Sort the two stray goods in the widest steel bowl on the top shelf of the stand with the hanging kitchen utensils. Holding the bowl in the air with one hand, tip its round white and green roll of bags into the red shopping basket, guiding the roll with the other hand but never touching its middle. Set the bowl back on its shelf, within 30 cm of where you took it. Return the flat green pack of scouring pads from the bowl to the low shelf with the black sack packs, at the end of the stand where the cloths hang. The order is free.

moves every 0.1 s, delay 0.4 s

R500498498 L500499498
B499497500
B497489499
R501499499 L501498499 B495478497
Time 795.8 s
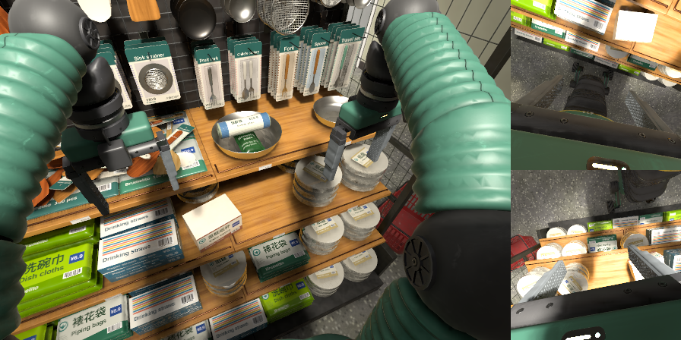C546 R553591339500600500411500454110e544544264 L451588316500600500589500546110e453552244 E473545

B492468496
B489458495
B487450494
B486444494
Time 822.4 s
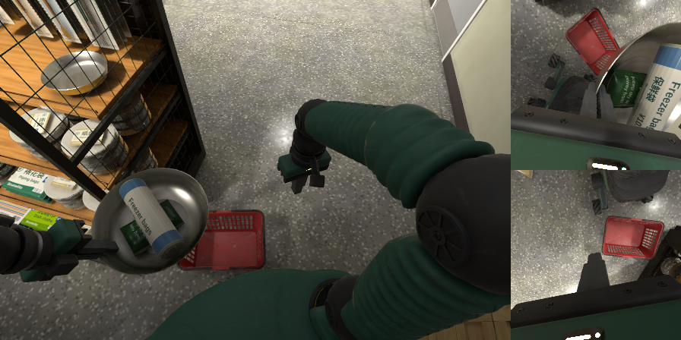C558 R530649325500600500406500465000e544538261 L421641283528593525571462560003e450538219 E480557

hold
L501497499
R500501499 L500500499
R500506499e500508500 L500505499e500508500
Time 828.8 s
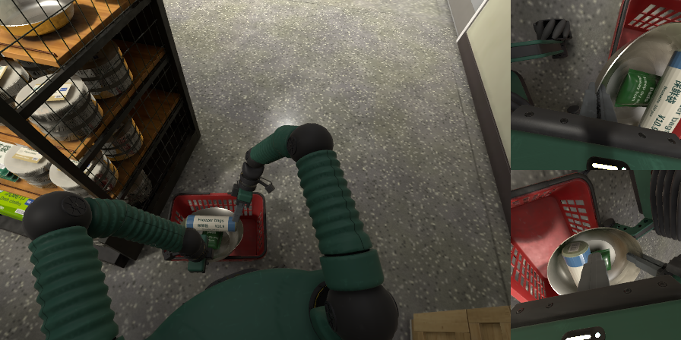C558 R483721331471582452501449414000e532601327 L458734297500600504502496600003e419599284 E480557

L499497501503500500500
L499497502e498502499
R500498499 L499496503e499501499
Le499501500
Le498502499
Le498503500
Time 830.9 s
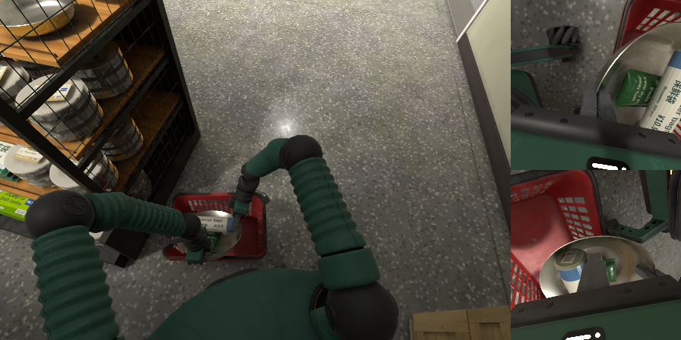C558 R480735325471582451501449414000e528612327 L456732299499599487502513599003e419599285 E480557

R500513509 L500496508494500500500
R500510509 L500497507496500500500
R500507509 L501497506497500500500
R500503509 L501497504498500500500
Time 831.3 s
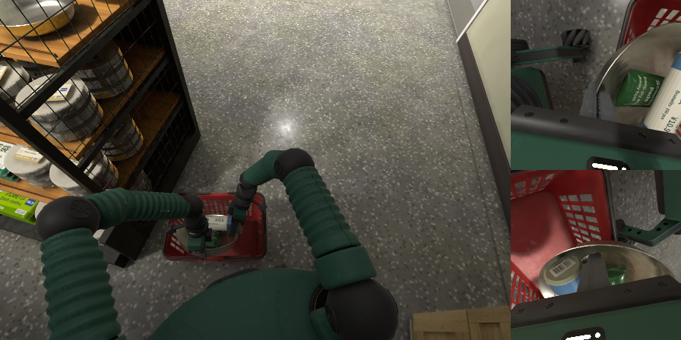C558 R478747325471582451501449414000e526626326 L456730302500595469502531595003e419609286 E480557

R500498511 L500497502
R500493513
R500490514 L500497501
R500490514
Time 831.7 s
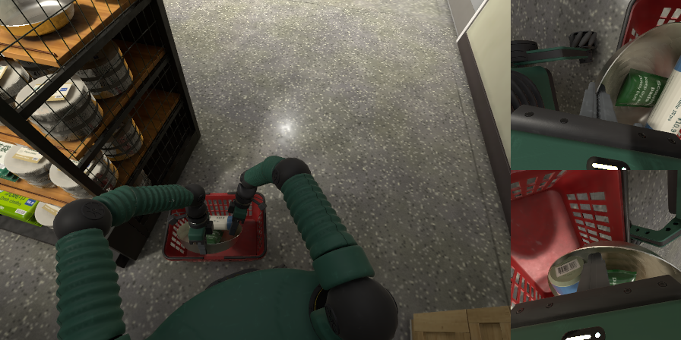C558 R478751328471582452501450414000e526631325 L456730304500592460502540592003e421613288 E480557

R500492512
R500494510
R500495509
R500496508
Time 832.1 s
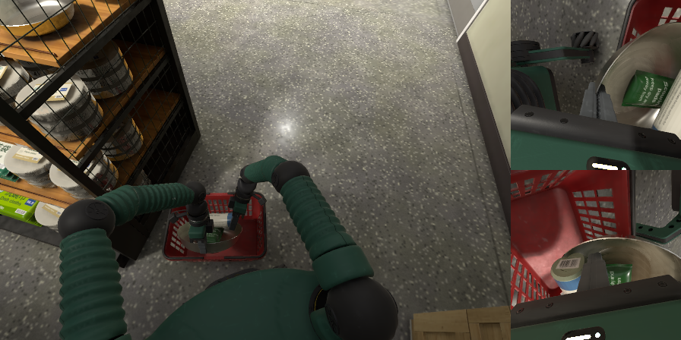C558 R478749335471583452500450414000e525633325 L456730305500591459502541591003e421614288 E480557

R501497506
R501497503
R501497501
hold
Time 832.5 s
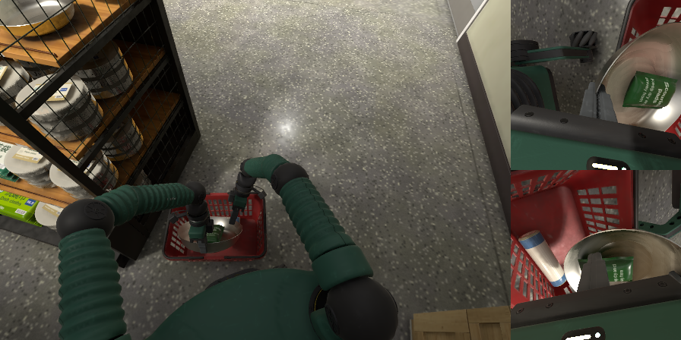C558 R478748339471583452501450414000e525635324 L456730305500592460502540592003e421613288 E480557

R500498500
hold
hold
hold
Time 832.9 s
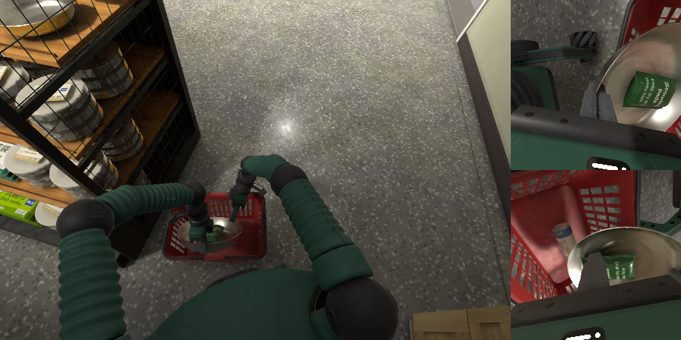C558 R478747341471583452501450414000e525636324 L456730305500592460502540592003e421613288 E480557

hold
hold
hold
hold
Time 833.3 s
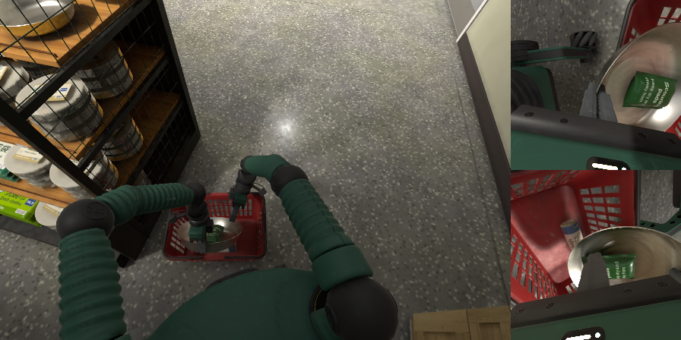C558 R478747341471583452501450414000e525636324 L456730305500592460502540592003e421613288 E480557

hold
hold
R502496500
R504492502
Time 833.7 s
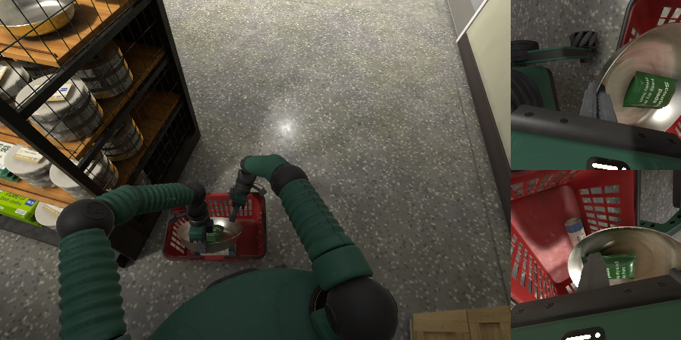C558 R478747341471583452501450414000e525636324 L456730305500592460502540592003e421613288 E480557

R507487505 L500498499502500500500
R510482507 L500498498505500500500
R513477510 L500496496509500500500
R516472512 L500495493513500500500
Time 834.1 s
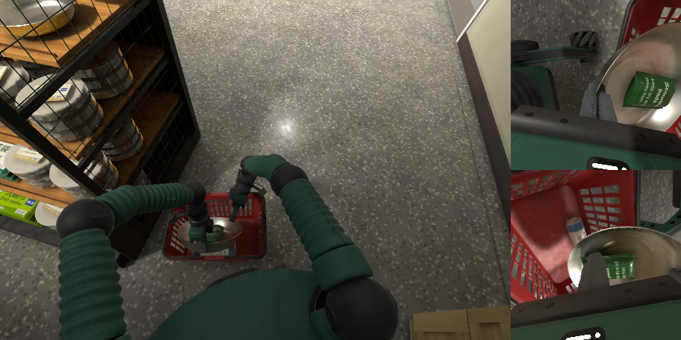C558 R479746341471583452500450414000e525634324 L456730305500592460502540592003e421613288 E480557

R518468513501500501500 L499494492516500500500
R520466514501500501510 L499494491517501500500
R521465514501499501507 L499493491517501500500
R521464512502498502509 L498491492517503499500
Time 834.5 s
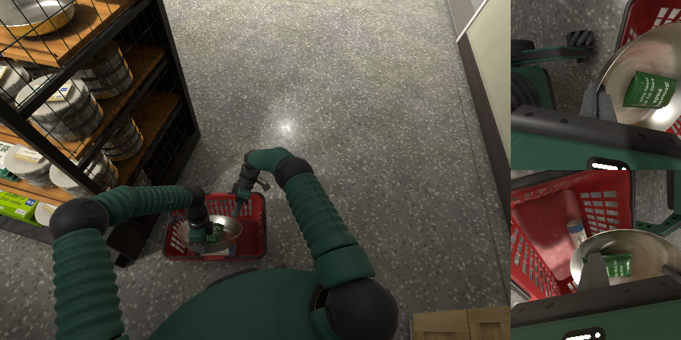C558 R483739345471583452500450413000e529627327 L456730304500595469502531595003e418606286 E480557

R522463509504497504500 L495488496516506498500
R522463506505495506517 L492486500513510497500
R522464505506494507500e522464495 L490484504509513497500
R521464503507494507513e521465494 L487483508507515497500
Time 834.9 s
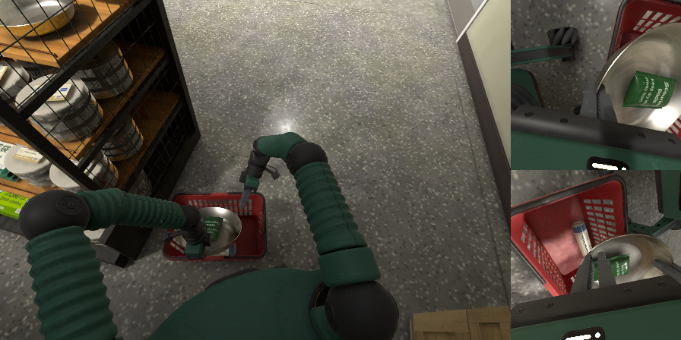C558 R490727350470583453501451413005e534617329 L455728301499600491503509600003e420595284 E480557

R518463501508494508500e523464491 L485482510506516497500
R513462498508493509514 L485483511506516497500
R507463496508493509500 L485483512506516498500
R499464492508493509516 L484483511506516498500
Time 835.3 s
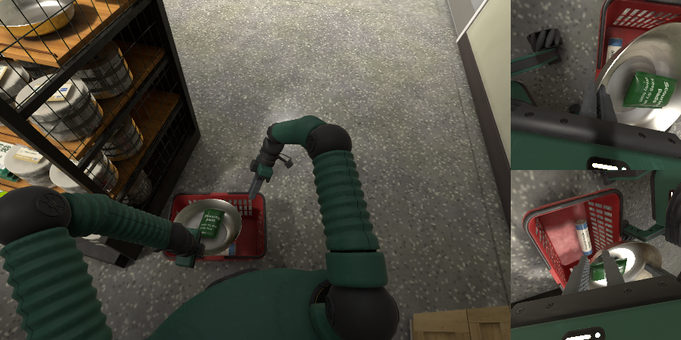C558 R500712354466584458510459409025e543601328 L452723301504599510517490598003e418585279 E480557

R488466488508494508500 L485482512506516497500e534479503
R478468485508494508513 L485481513506515497500e536482504
R471474483506495507500 L485479518507516498500e521488500
R467478482505496506510 L485481511505517498500e506493496
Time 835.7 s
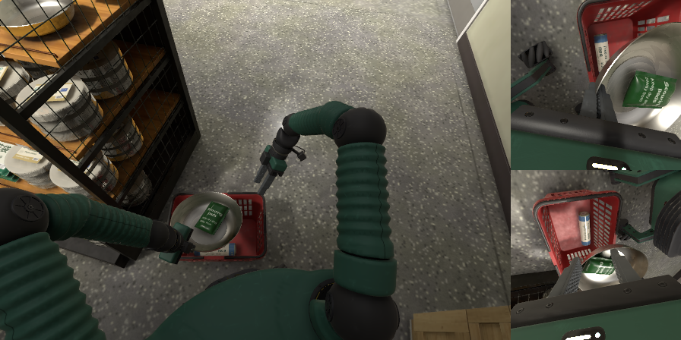C558 R505697354459584465523472407052e553586323 L446717305512598515540481590003e418577275 E480557

R464481482504496505500 L485482511506516497500e497496495
R465482482504496505508 L485482510506516496500e493499496
R467484483504497504500 L485482510505516497500e491500496
R471486485504498504506 L485483510505516497500
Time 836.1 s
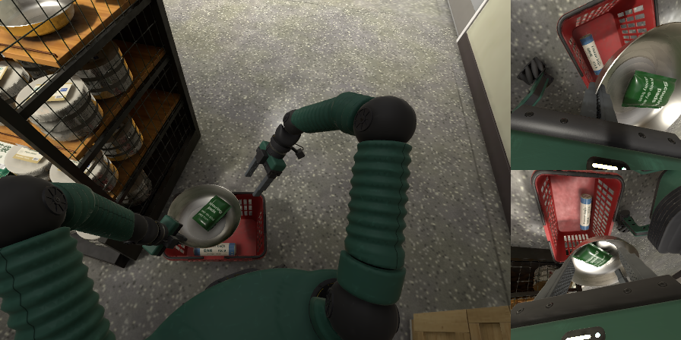C558 R495683347451582471534488407086e556572316 L439709310521596518562473574003e430569275 E480557

R475488487503498504500 L487484509506515497500
R480490490502498503500 L488485507505513497500
R486492493502498502500 L492489505503508498500
R492494495 L495493503502504498500
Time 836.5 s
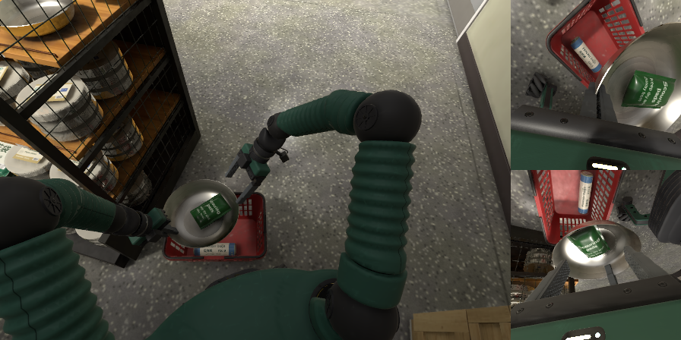C558 R481677340448581474540496408103e553567312 L433702315530594517577465554003e428568273 E480557

L499495502502502499500
R499498499 L500497500501501498500
hold
hold
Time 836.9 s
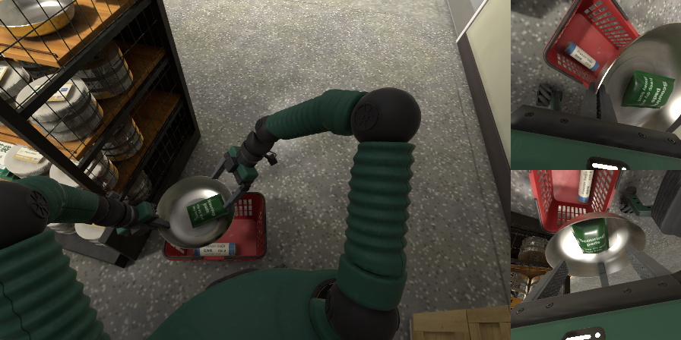C558 R474674337446580475542500409103e551566312 L429698317536592516583461539003e426568272 E480557

hold
L501497500
R500501499
R498505498
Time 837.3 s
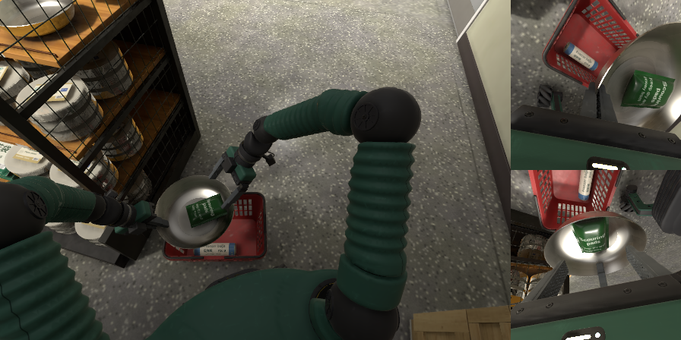C558 R473673336445580475542501409103e551566311 L428698318537591517583459537003e425568272 E480557

R495512497500501500497
R491521496500502500500 L500498500500501498500
R488528495500502500497
R486531494500502500500
R485530493500502500500
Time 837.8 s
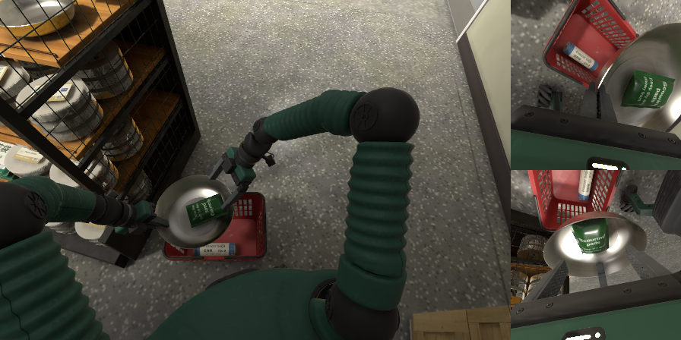C558 R472675336445580475542501409103e551568313 L428697318537591517583459537003e425568272 E480557

R485526493
R485522494
R486520494
R488517494
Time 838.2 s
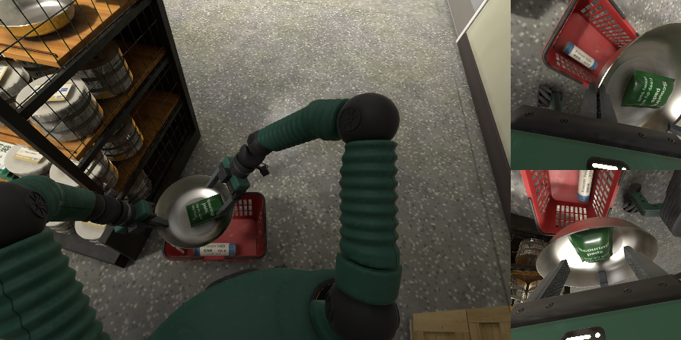C558 R468686334445580476540500408097e548574317 L428698318538591516583459537003e425569272 E480557

R492511495
R496505498
R498501499 L501497499
hold
